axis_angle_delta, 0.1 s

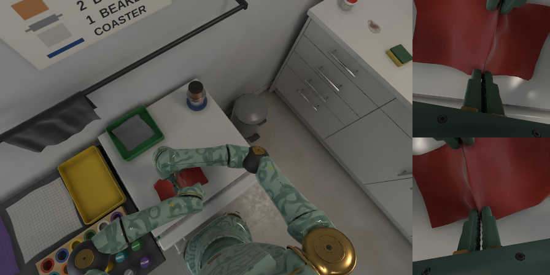R 486 -56 907, -4 0 -100, 8 100 -1, 5. L 390 -49 908, 20 -1 -98, -8 -100 0, 3. Base. Camera 307 -72 1795, 25 -18 -95, -58 -82 0

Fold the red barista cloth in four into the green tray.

right position: 0.1 0.0 0.5; rotation: -0.52 0.65 0.55 0.1; gripper: 0.7
left position: 0.1 0.0 0.7; rotation: -0.95 0.28 0.11 0.3; gripper: 0.0
base: 0.0 0.0 0.0
